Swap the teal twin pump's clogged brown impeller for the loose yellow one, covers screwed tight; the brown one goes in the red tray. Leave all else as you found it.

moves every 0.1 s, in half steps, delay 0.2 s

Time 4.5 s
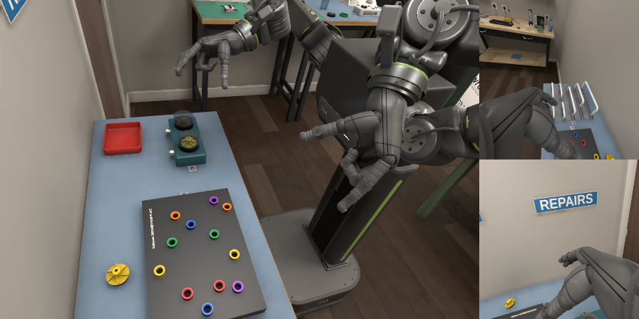C544 R494571380475564427404491526081t513489603i520589604m505590605r492533556l482533551e522539481 L538558307426566490459466585057t513508604i513414604m505463563r492466557l482467551e635521319

R481564553530520480500e522470497 L498552509509538519500t500488500i500512500
R477570558532522477500e522470491 L497556510509542522500t500491500i500509500m500500499r500500499l501500499
R475574561535524476500e520468483 L495556514509544522500t500499500i500501500
R475576564535524476500e515472479 L492556514507546520500t500499500i500503500
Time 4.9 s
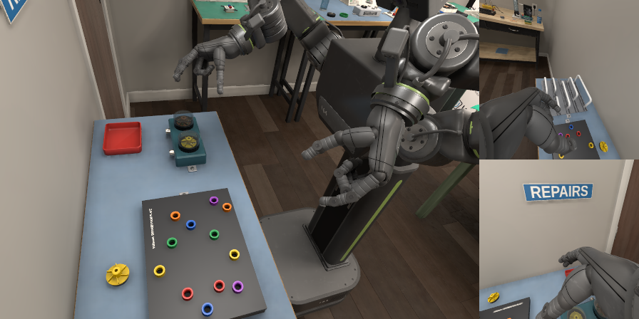C544 R492579386475573437405495532081t513489603i520589604m505590605r492533556l482533551e524537481 L538564308421561503473461588031t513491604i513432605m505463563r492466556l482467551e639529311

R474576565537524477500e505484476 L490556517507546518500t501481497i502520496m500500498r500499499l500500499
R474576565537524477500e499490472 L489554519505548516500t500497500i500501500m500500501r500500501l500500501
R474576565538524476500e499490464 L483552523505548516500m500500501r500500501l500500501
R473578564536524474500e493496462 L481550526504548515500
